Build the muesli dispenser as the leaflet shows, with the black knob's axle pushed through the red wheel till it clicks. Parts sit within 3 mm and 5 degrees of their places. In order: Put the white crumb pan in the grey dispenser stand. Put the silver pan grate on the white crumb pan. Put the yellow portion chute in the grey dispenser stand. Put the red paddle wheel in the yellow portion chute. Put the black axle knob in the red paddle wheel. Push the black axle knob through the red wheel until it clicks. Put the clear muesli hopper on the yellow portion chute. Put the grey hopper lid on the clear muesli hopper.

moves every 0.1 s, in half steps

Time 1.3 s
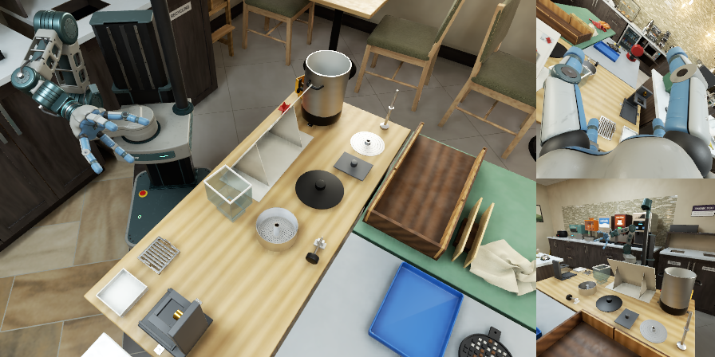C551 R400681422583523449445516418160t500407658i593500658m500593658r407500658e336647516

Rt500497499i503500499m500503499r497500499
Rt500487493i513500493m500514493r486500493
hold
Rm500512493r488500493
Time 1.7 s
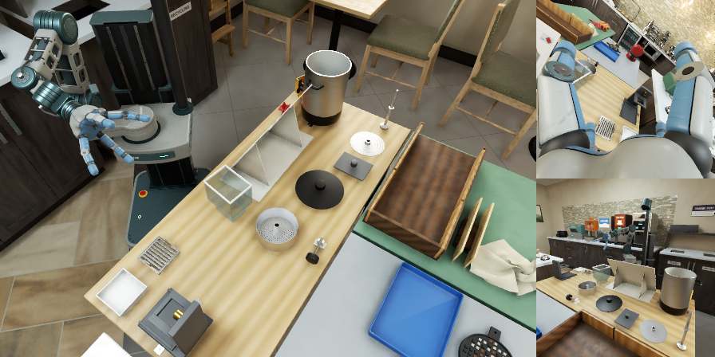C551 R400681422583523449445516418160t500395651i604500652m500605652r395500652e336647516

Ri504500498m500508495r492500495
hold
Rm500503498r497500498
hold
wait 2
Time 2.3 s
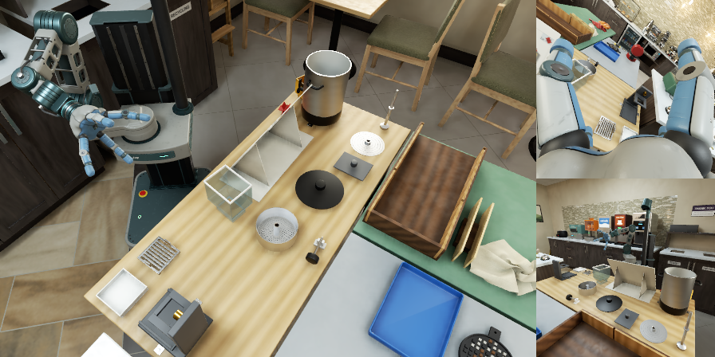C551 R400681422583523449445516418160t500394651i607500651m500611648r389500648e336647516

R499516484506502503500
R496534463512506504500
R493550444515510505500
R491560434519510507500
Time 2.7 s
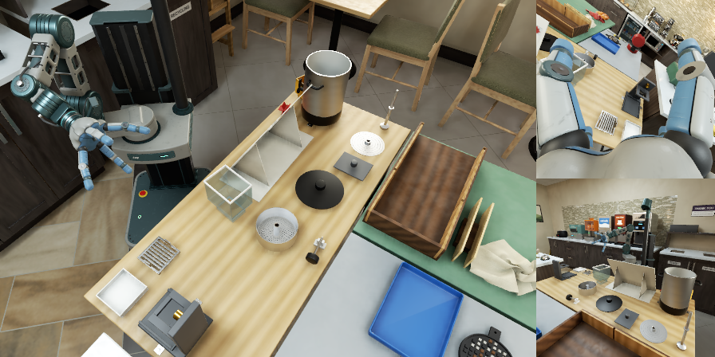C551 R399689414580530448441522422160t500394651i607500651m500611648r389500648e336646509

R489566429521512509500
R490568425523512510500
R492568428523512508500
R490568425521514508500
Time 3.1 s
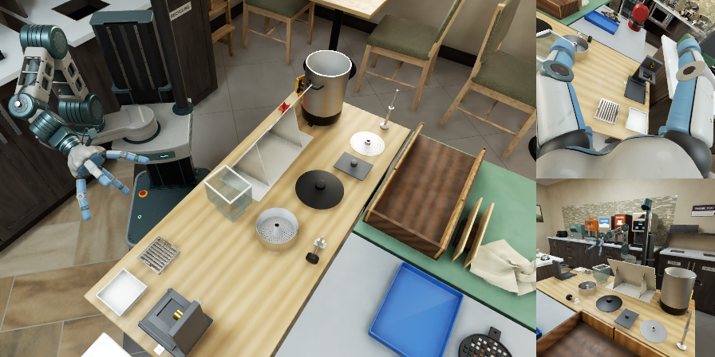C551 R397702400574542448435529430160t500394651i607500651m500611648r389500648e337645492

R490568425521514508500
R490568425523514508500
R490568425523512506500
R490568425521512506500
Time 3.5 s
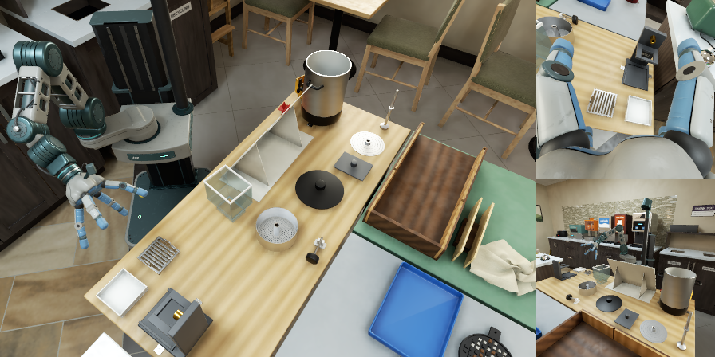C551 R394717383567554450427537442160t500394651i607500651m500611648r389500648e339647474

R490568425521514506500
R490566425522514504500
R492566426522512504500
R492566428522512504500
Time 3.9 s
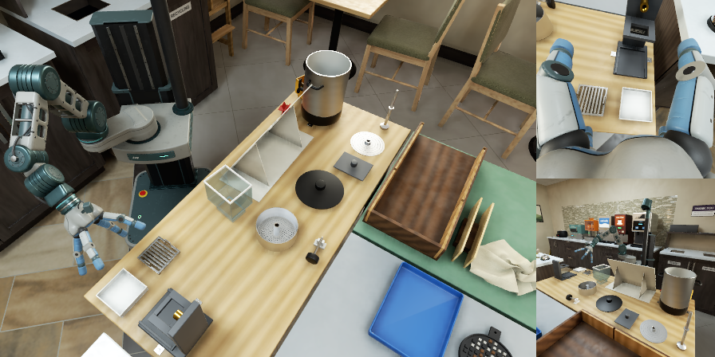C551 R392732367562564455422544456160t500394651i607500651m500611648r389500648e342653454

R492560436520512503500
R491550444518510503500
R493540454514508502500
R496532465510506502500
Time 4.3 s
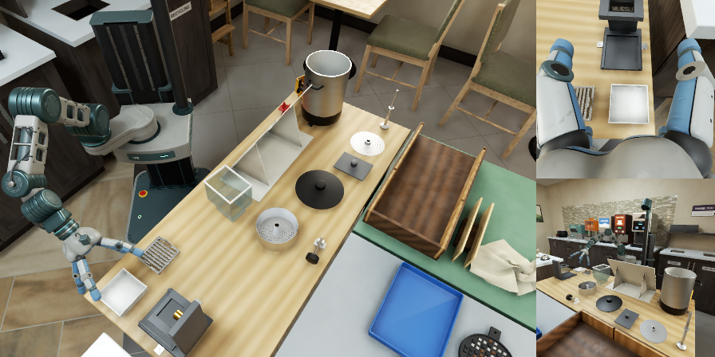C551 R390745354557572461418548469160t500394651i607500651m500611648r389500648e344660439

R498522477506506501500
R496512485
R499506494e496510497
R500502498500500500500
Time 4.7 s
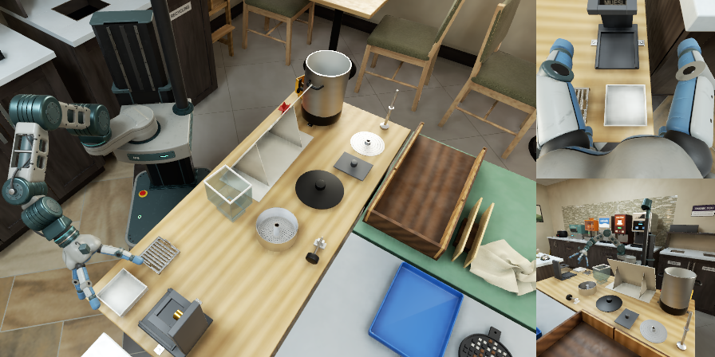C551 R390747351556573461417548471160t500394651i607500651m500611648r389500648e344663435

hold
hold
R500500500
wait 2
R509516493
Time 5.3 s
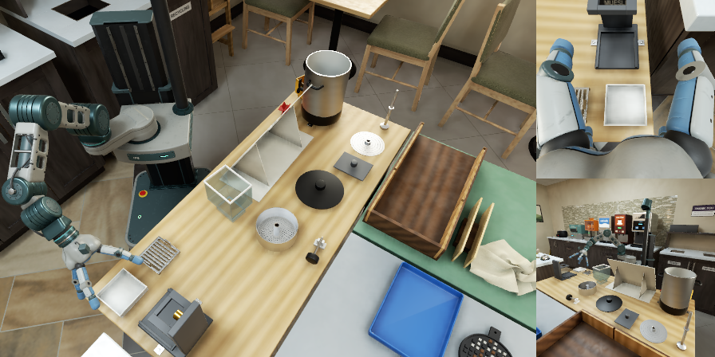C551 R390747351556573461417548471160t500394651i607500651m500611648r389500648e344664435

R520532489
R527540484
R525536482
R521532483
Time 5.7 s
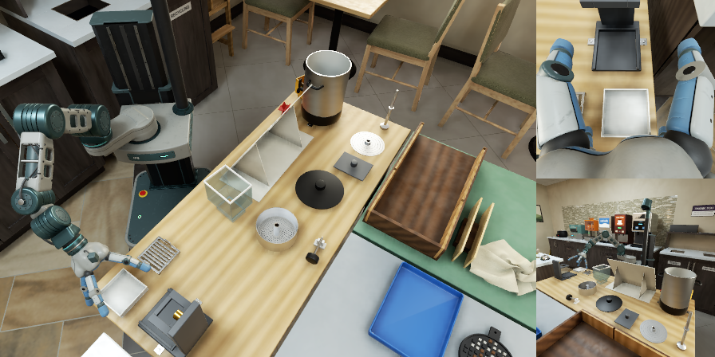C551 R395755348556573461417548471160t500394651i607500651m500611648r389500648e347668430

R518528487
R513520492
R511510494
R505504497
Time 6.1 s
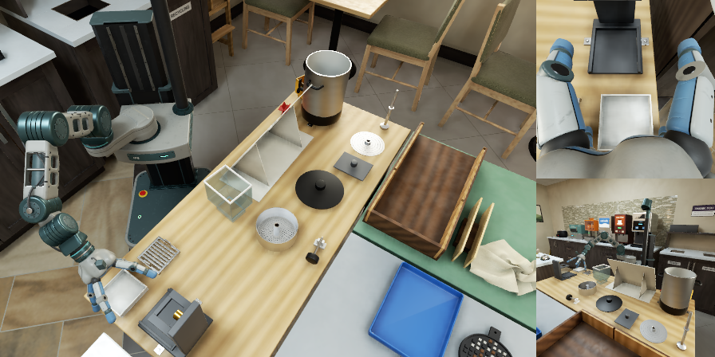C551 R398759346556573461417548471160t500394651i607500651m500611648r389500648e350671426

hold
hold
R500500500
Rm500493504r507500504
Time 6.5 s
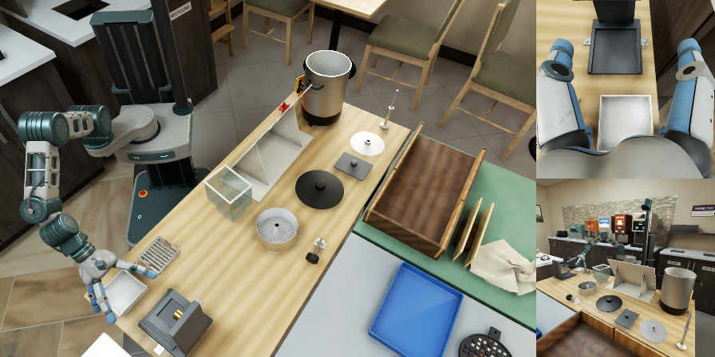C551 R398759346556573461417548471160t500394651i607500651m500611648r389500648e350671426

Rm500489506r511500506
Rm500490506r510500506
Rm500491504r509500504
Rm500494503r506500503
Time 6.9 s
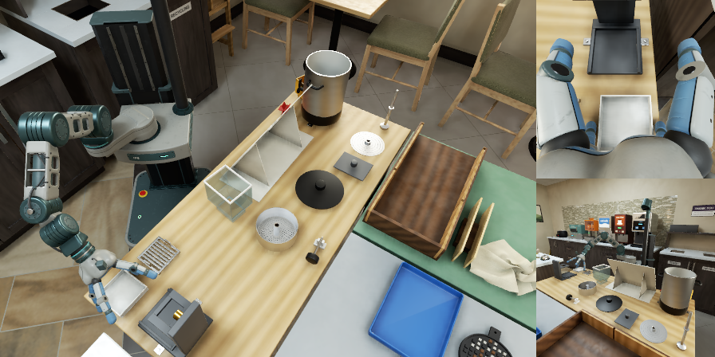C551 R398759346556573461417548471160t500394651i607500651m500599654r401500654e350671426

Rm500495502r505500502
Rm500495501r505500501
hold
Rm500496501r504500501
Rm500495501r505500501
Rm500494501r506500501
Rm500495501r505500501
Rm500494501r506500501
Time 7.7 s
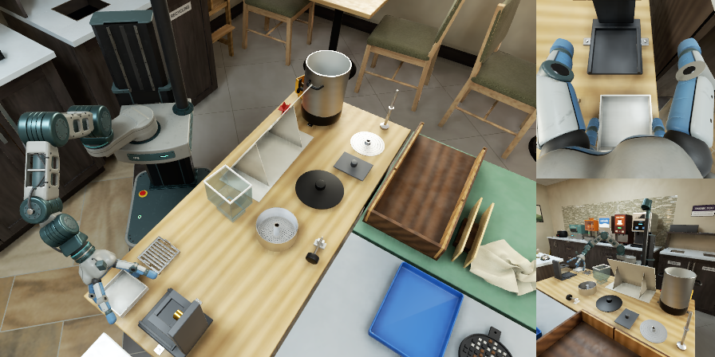C551 R398759346556573461417548471160t500394651i607500651m500589657r411500657e350671426

Rm500492502r508500502
Rm500490502r510500502
Rm500488503r512500503
Rm500486503r513500503
Rm500485504r515500504
R500498500
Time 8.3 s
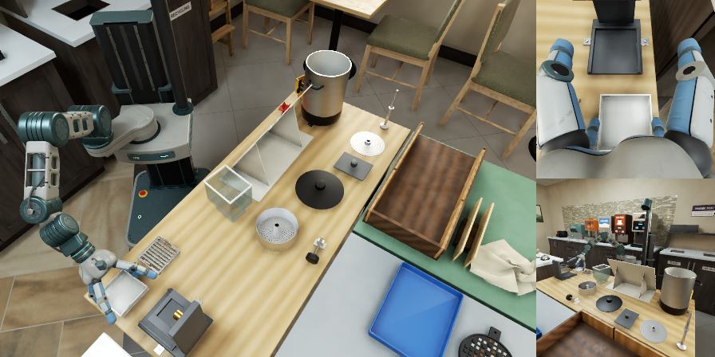C551 R398759346556573461417548471160t500394651i607500651m500588657r412500657e350671426

R500480500
R502456500
R513438496500500502500
R528428490
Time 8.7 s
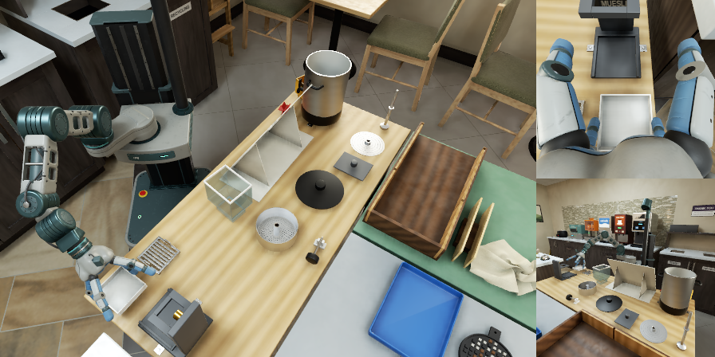C551 R399751345556573461417548471160t500394651i607500651m500588657r412500657e350667429

R547428483497500504500
R560436477495500503500
R573466474493500505500
R578500472493502505500
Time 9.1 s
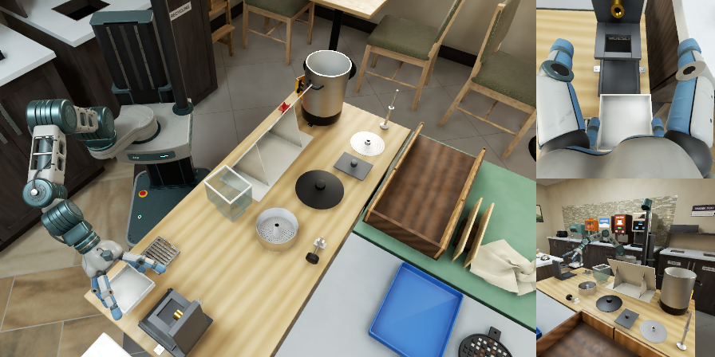C551 R411739341554573459416545470160t500394651i607500651m500588657r412500657e358664430

R567528476495502503500
R548544481495500503500
R531546487
R524538492e514522486
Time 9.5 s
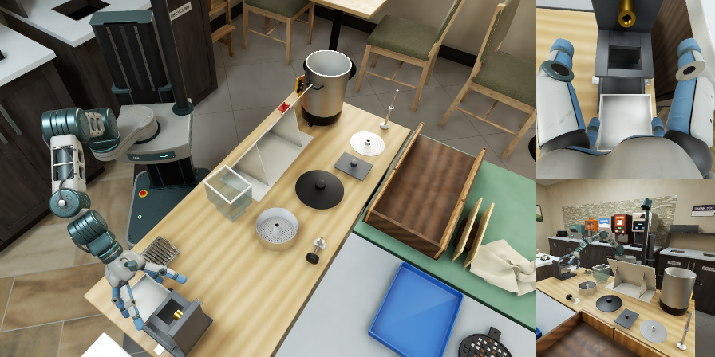C551 R422746337552574457415542469160t500394651i607500651m500588657r412500657e367668425

R515526494498502502500e510518491
R509516497
R506506499
hold
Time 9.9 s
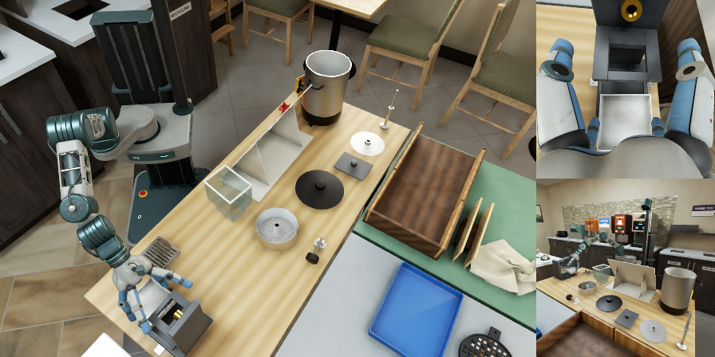C551 R425751336551574456414541469160t500394651i607500651m500588657r412500657e369671424

hold
R500500500
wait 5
R507512495498498498500
R516522490499496496500
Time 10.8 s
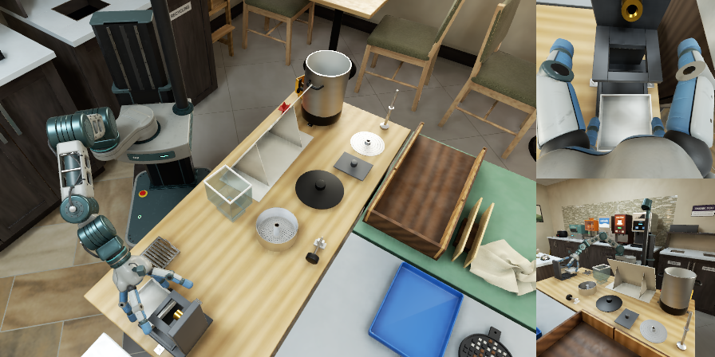C551 R426752335552573455415542468160t500394651i607500651m500588657r412500657e369672423

R522522491
R523514494500500498500
R515508492505502497500
R510508489507500495500
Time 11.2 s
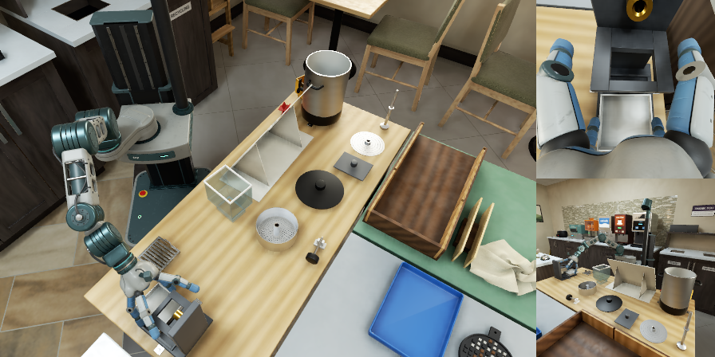C551 R430755333554572457416544469160t500394651i607500651m500588657r412500657e371675420

R508506489507500495500
R508506489507500495500
R517504485507500495500
R526502478
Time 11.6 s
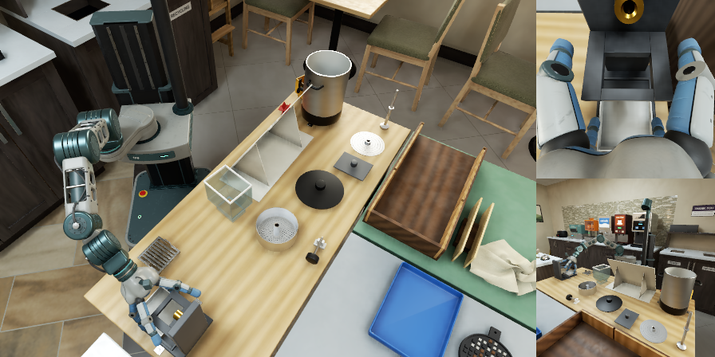C551 R432757331557572461418549471160t500394651i607500651m500588657r413500657e372680416

R532502475
R532502477
R525500482
R516500486
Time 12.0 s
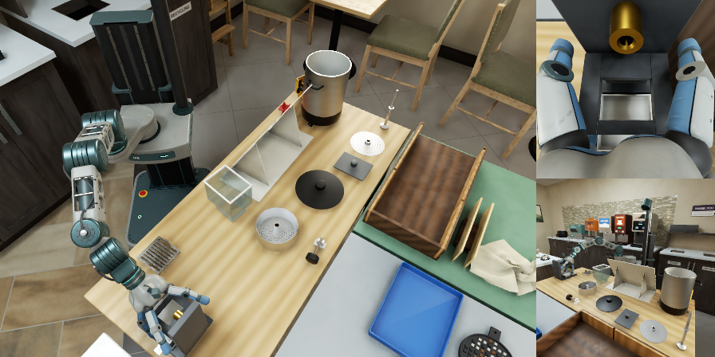C551 R439757326557573461418549471160t500394651i607500651m500588657r413500657e377685412

R507500493
hold
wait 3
Rm500511496r489500496
Rm500515494r485500494
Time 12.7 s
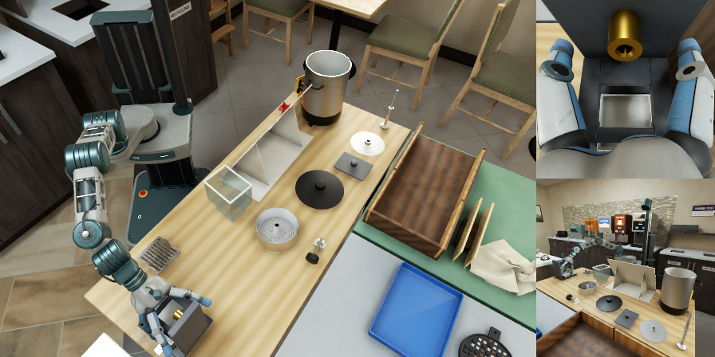C551 R440757325557573461418549471160t500394651i607500651m500589657r411500657e378685412

Rm500515494r485500494
Rm500511495r489500495
Rm500504499r496500499
hold
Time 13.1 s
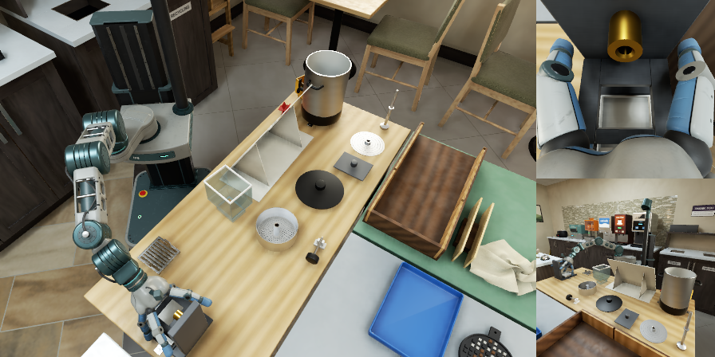C551 R440757325557572461418549471160t500394651i607500651m500605651r395500651e378686412

Rm500501500r499500500
Rm500502500r498500500
Rm500503499r497500499
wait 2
R486484510t500513507i487500507m500486507r514500507
R472464520
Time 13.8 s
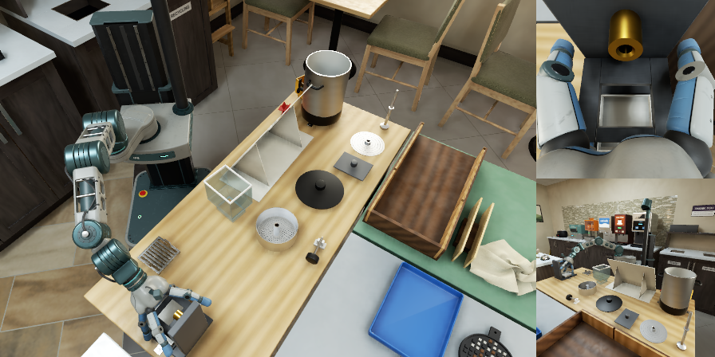C551 R439756326557572461418549471160t500397652i604500652m500605652r395500652e377684412

R456448535
R451448549
R452462569
R458482584i499500500
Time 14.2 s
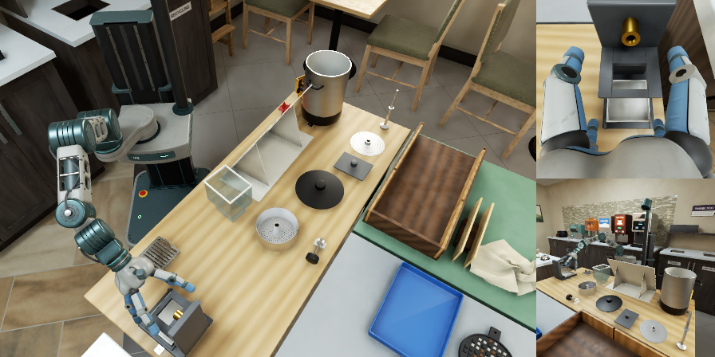C551 R429746336557572460418549471160t500406657i594500658m500594657r406500657e369671422

R462494593
R464500595500500500500
R464502595e462460569
R464502595502500500500
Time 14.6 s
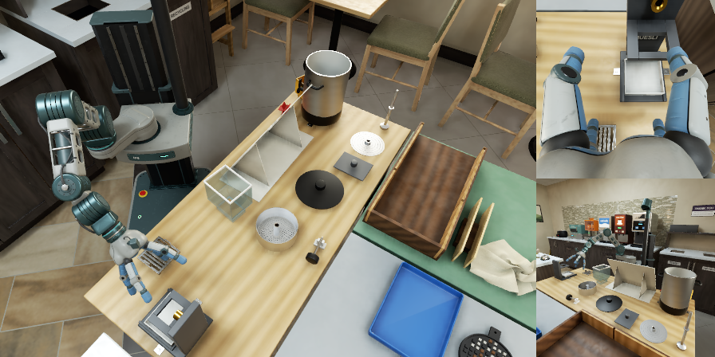C551 R422745353557572459418549471160t500407657i593500658m500594657r406500657e361660437

R462500593
R467500590502500500500
R470502582
R474502571
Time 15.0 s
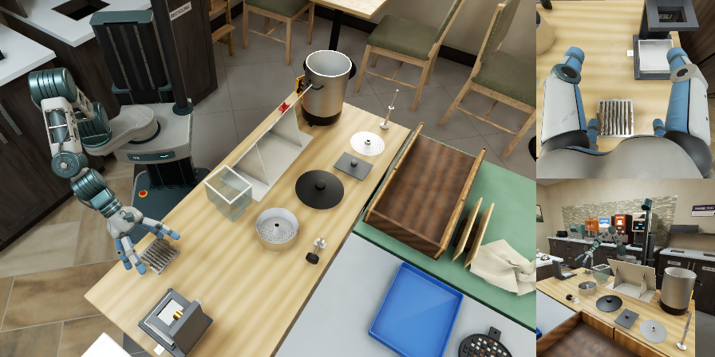C551 R414745375557572459418549472160t500407657i593500658m500594657r406500657e355653451

R478502557
R484500546
R489500531500500500500
R493500517
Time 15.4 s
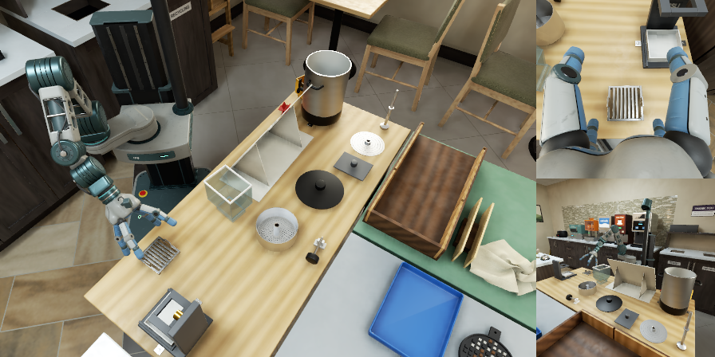C551 R410745385557571459418549472160t500407657i593500658m500594657r406500657e351650459

R497500508
R500500502
hold
hold
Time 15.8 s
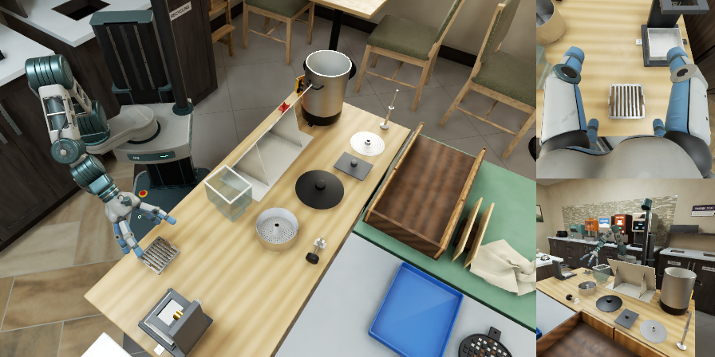C551 R410746386557572459418549472160t500407657i593500658m500594657r406500657e351650459

hold
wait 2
R512516490
R521530481
R529538474502500500500
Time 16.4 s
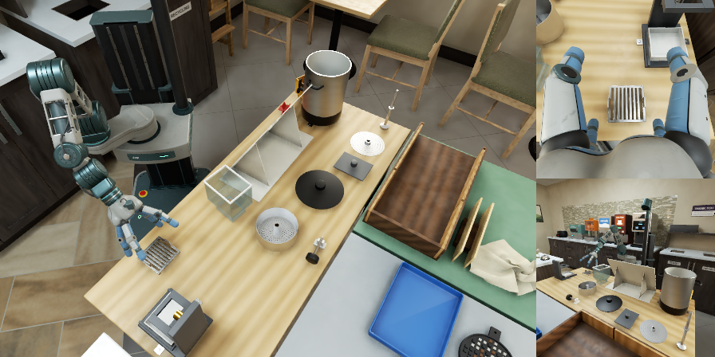C551 R412749384557572459418549472160t500407657i593500658m500594657r406500657e353651455

R528536476
R526534480
R523528485
R516520488
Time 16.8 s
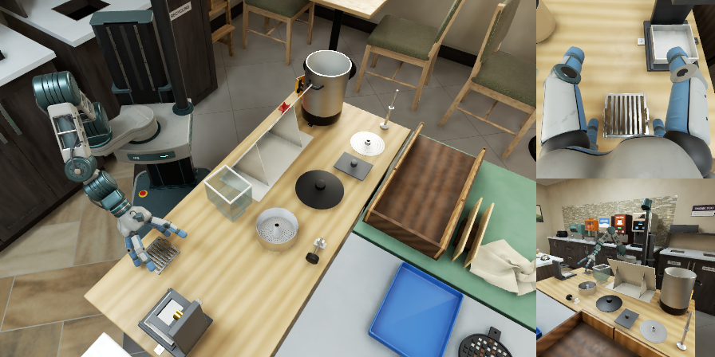C551 R418756380557572460418549472160t500407657i593500658m500594657r406500657e359655447

R509512493
R505506497
hold
hold
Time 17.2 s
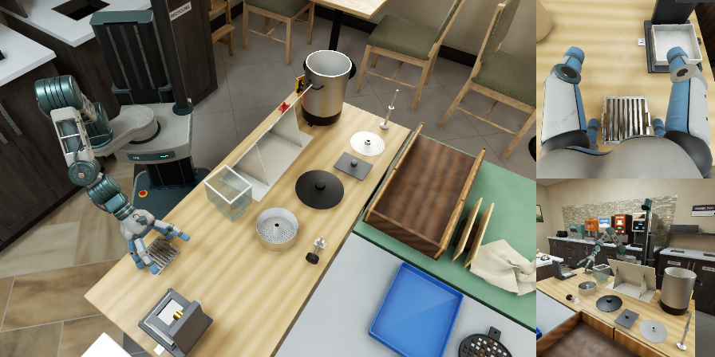C551 R419758379557572460418549472160t500407657i593500658m500594657r406500657e360656445

hold
Rt500491496i508500496m500500499r499500499
Rt500479488i514500493
Rt500479487i514500492m500500499r500500499
Rt500482487i514500492m500497500r502500500
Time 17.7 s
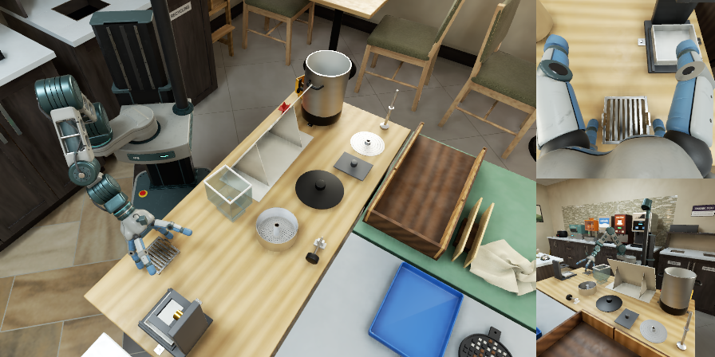C551 R419758379557572460418549472160t500386646i606500651m500593656r406500656e360656445

Rt500490492i513500491m500496500r503500500
Ri512500491m500496500r504500500
Ri509500493m500495501r504500501
Ri506500495m500494501r505500501
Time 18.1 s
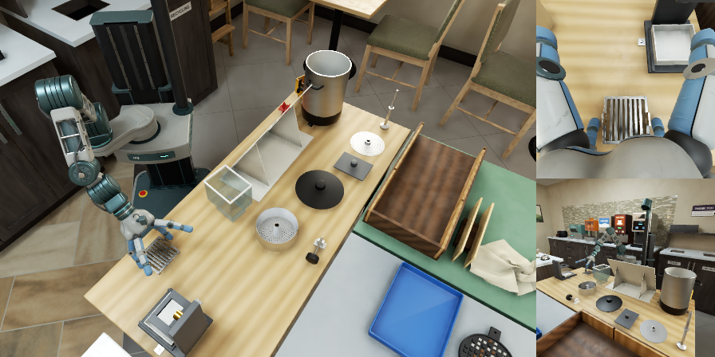C551 R419758379557572460418549472160t500378640i619500642m500589657r410500657e360656445

Rm500494501r505500501
Rm500494501
Rm500495500r504500500
Rm500495500r504500500
Rm500495500r504500500
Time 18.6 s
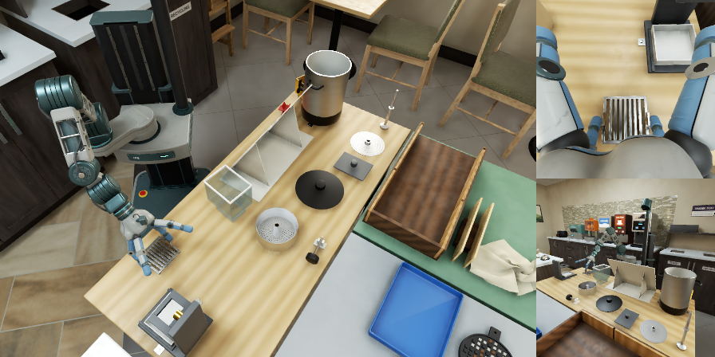C551 R419758379557572460418549472160t500378640i622500639m500580657r417500658e360656445

Rm500496500r505500500
Rm500494500r506500500
Rm500493500r507500500
Rm500492501r508500501
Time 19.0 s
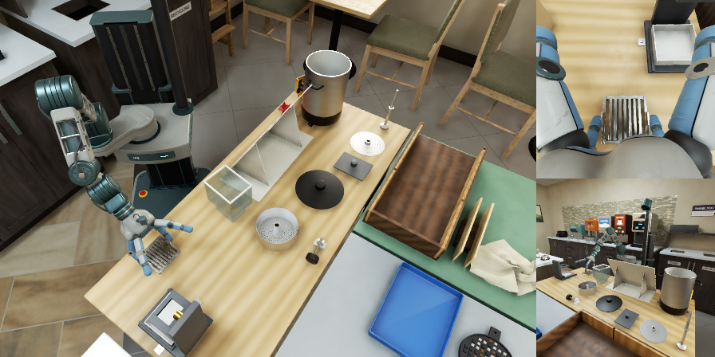C551 R419758379557572460418549472160t500378640i622500639m500578657r419500657e360656445

Rm500491501r511500501
R500486500m500490502r514500502
R500462498m500489502r515500502
R504452478
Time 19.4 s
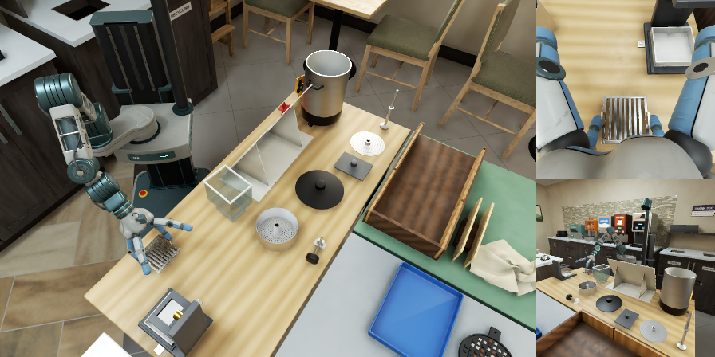C551 R419756379557572460418549472160t500378640i622500639m500578657r421500657e359655447

R511460443
R516472415
R518476404e512530449
R518476402500500502500
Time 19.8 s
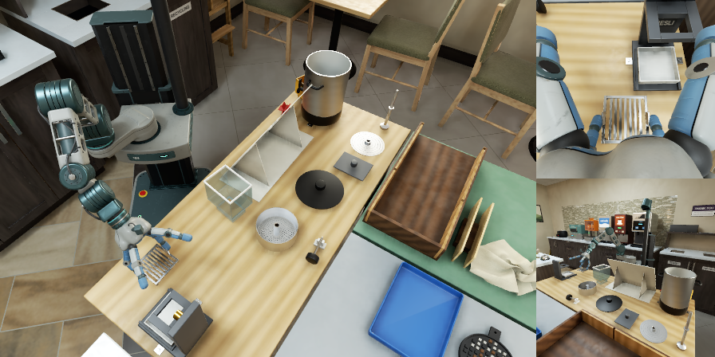C551 R422747363557572460418549472160t500378640i622500639m500578657r422500657e361658440

R518474402
R519484408
R516500417
R511512431498502500500
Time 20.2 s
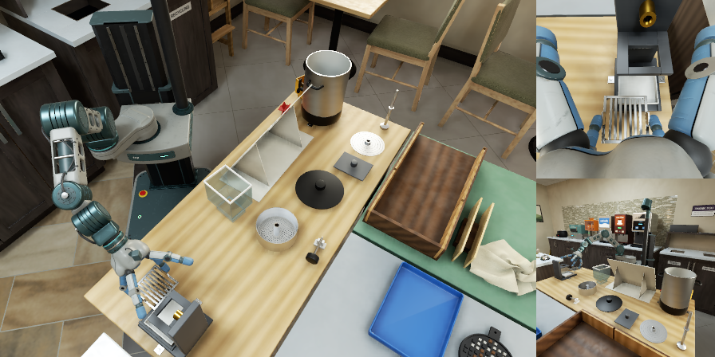C551 R426744343556573461417549472160t500378640i622500639m500579657r422500657e366666428

R511516445
R506512461
R504508474500502500500
R502504486
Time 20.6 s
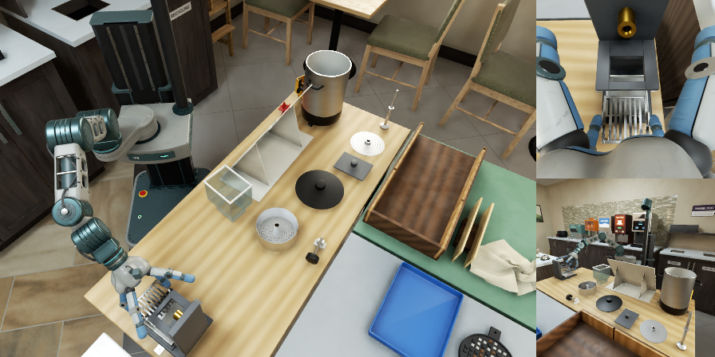C551 R427747334556573461417549473160t500378640i622500639m500579657r422500657e369672421

hold
hold
hold
R500500500
hold
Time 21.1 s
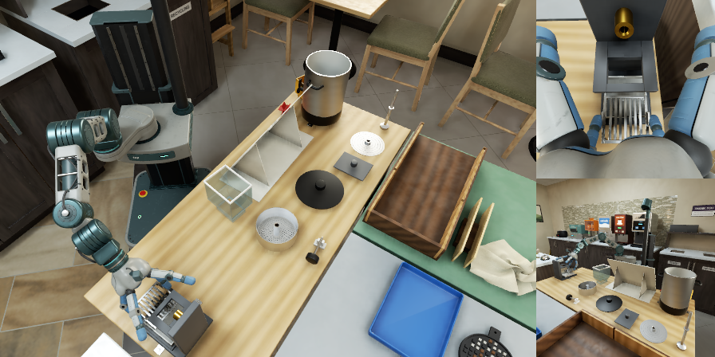C551 R428748333556573460417549473160t500378640i622500639m500579657r422500657e369673420

hold
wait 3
R514500490498500502500
R530502479
R541502474500498502500
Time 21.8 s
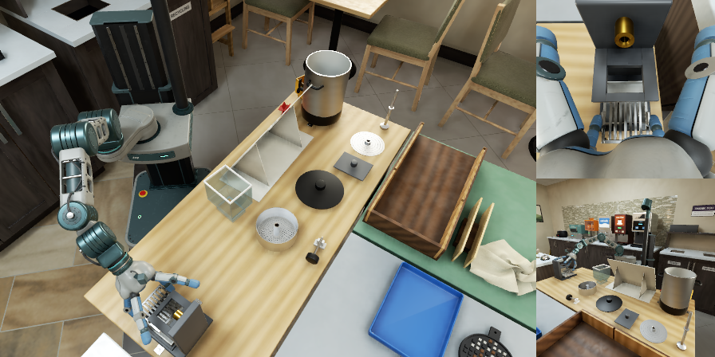C551 R432748330555573460417548472160t500378640i622500639m500579657r422500657e372674419

R539504474500498502500
R534506477498498502500
R529510483
R516514488
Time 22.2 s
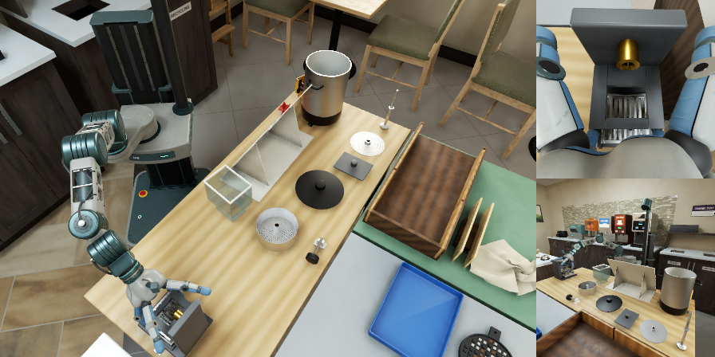C551 R439750326555574460417547471160t500378640i622500639m500579657r422500657e378680415

R505520495
R500520500
R500518502
R500514500
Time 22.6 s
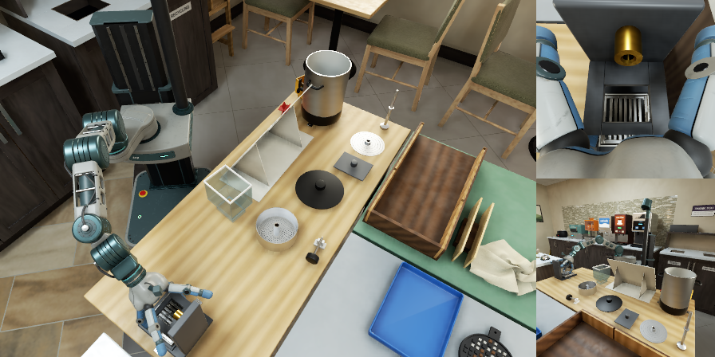C551 R439754326555573460416547471160t500378640i622500639m500579657r422500657e378682413

R500510500
R500506500
hold
Rm500497501r502500501
Rm500495501r503500501
Rm500493501r505500501
Rm500490502r507500502
Rm500488502r509500502
Rm500486502r511500502
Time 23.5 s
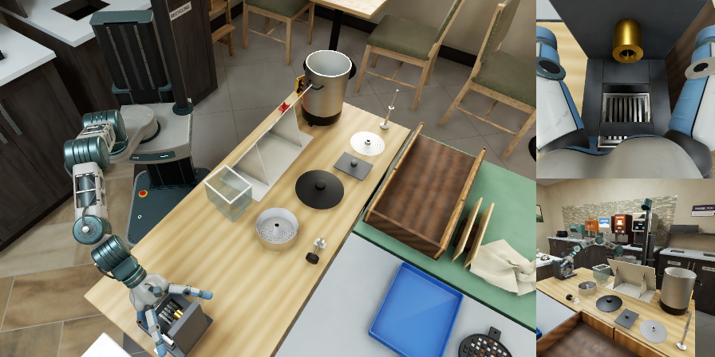C551 R439755326555573460416547471160t500378640i622500639m500579657r422500658e379682413

Rr506500501
Rt500504503m500490502r501500501
Rt500513510i501500500m500500503r488500499
Rt500521514i501500499m500510501r468500491
Rt500523514i501500499m500514500r467500488
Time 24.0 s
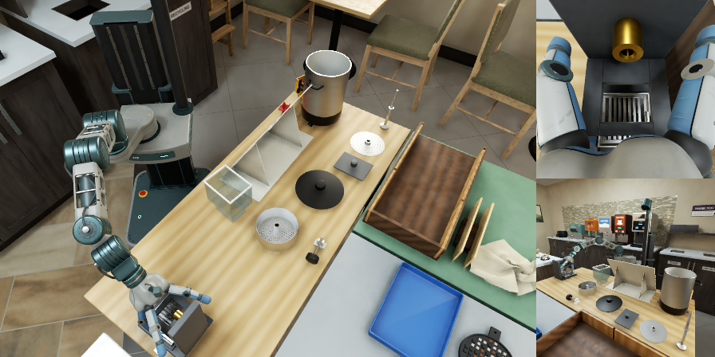C551 R439755326555574460416547471160t500395652i624500639m500583659r400500654e379682413

Rm500513498r474500486
Rr486500490
Rr488500491
Rr493500495
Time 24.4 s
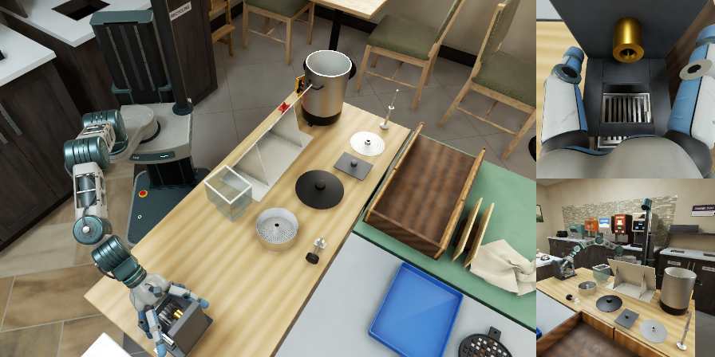C551 R439755326555573460416547471160t500406657i624500638m500593658r380500642e379682413

R498498502r496500496
R490486509
R479472515
R470460519
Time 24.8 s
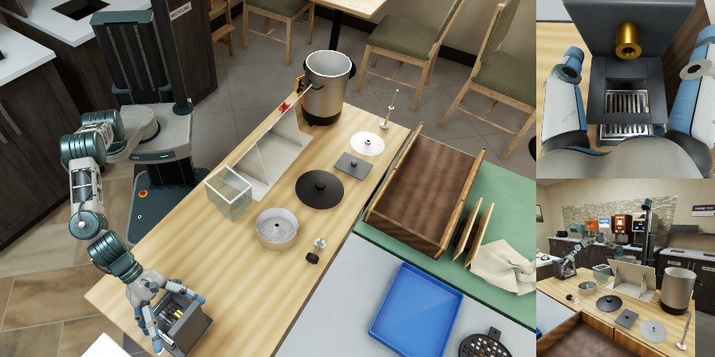C551 R436751328555573460416547471160t500406658i624500638m500593657r376500638e377679415

R470460521e472470524
R475466518e474476522
R479472515e481480517
R486482510
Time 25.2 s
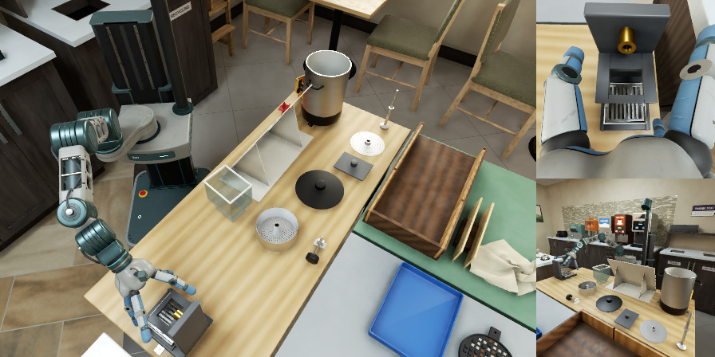C551 R431745331555573460416547471160t500406658i624500638m500593657r376500638e371673420

R491488507
R495494503
hold
hold
hold
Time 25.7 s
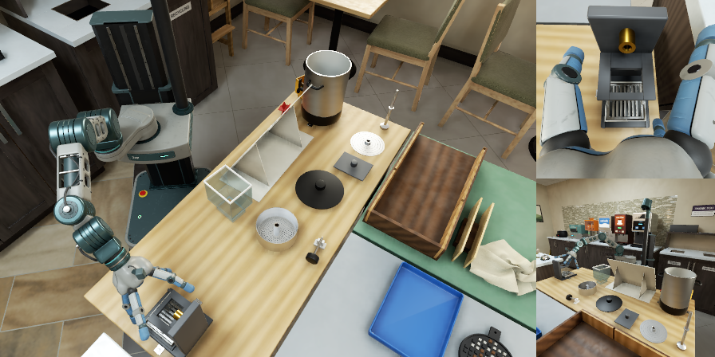C551 R430743332555573460416547471160t500406658i624500638m500593657r376500638e371672421

hold
R500496500
R500482500e500484500
R500464500e500466500
R500452500e500456500
